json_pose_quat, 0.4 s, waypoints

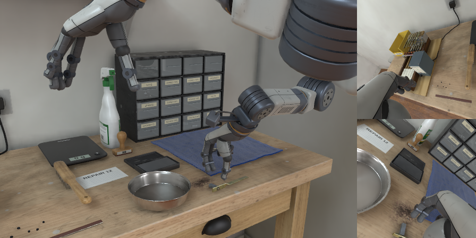R 340 -49 53, 0 1 -100, 68 -73 -1, 39, tips 15 20 124, 24 74 126, 6 74 125, -10 40 66, -22 39 60. L 511 242 321, 0 0 -100, -100 0 0, 96, tips 15 12 123, 21 -106 124, 4 -106 125, -13 -107 122, -28 -104 102. Camera 280 721 414, 20 -94 -28, -98 -21 1
{"right": {"position": [0.340, -0.049, 0.053], "rotation": [0.005, -0.930, -0.367, -0.001], "gripper": 0.039, "thumb": [0.015, 0.020, 0.124], "index": [0.024, 0.074, 0.126], "middle": [0.006, 0.074, 0.125], "ring": [-0.010, 0.040, 0.066], "little": [-0.022, 0.039, 0.060]}, "left": {"position": [0.511, 0.242, 0.321], "rotation": [0.000, 0.707, -0.707, 0.000], "gripper": 0.096, "thumb": [0.015, 0.012, 0.123], "index": [0.021, -0.106, 0.124], "middle": [0.004, -0.106, 0.125], "ring": [-0.013, -0.107, 0.122], "little": [-0.028, -0.104, 0.102]}}

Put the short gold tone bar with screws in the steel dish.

{"right": {"position": [0.345, -0.066, 0.057], "gripper": 0.023, "thumb": [0.015, 0.031, 0.124], "index": [0.024, 0.068, 0.126], "middle": [0.006, 0.069, 0.125], "little": [-0.021, 0.039, 0.060]}}
